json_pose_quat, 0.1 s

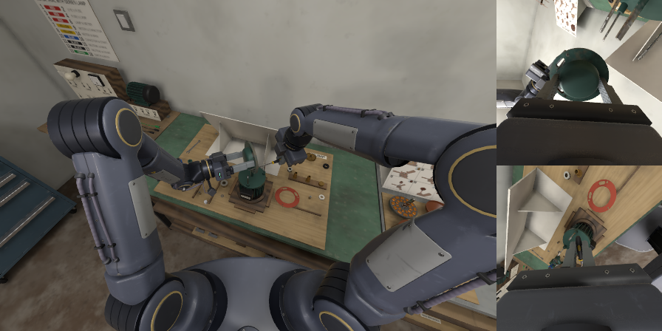R 459 -114 306, 27 13 -96, -90 -33 -29, 11. L 460 5 308, 35 -94 -1, 86 32 -39, 75. Base. Head 0 52. Camera 48 0 792, 62 0 -79, 0 -100 0
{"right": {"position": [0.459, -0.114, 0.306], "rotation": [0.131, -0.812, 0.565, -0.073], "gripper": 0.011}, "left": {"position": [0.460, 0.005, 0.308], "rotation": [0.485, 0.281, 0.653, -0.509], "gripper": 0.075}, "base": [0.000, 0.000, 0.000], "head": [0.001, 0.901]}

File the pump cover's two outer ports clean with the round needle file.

{"right": {"position": [0.454, -0.092, 0.307], "rotation": [0.130, -0.812, 0.565, -0.073], "gripper": 0.000}, "left": {"position": [0.460, 0.005, 0.309], "rotation": [0.486, 0.281, 0.652, -0.510], "gripper": 0.065}}
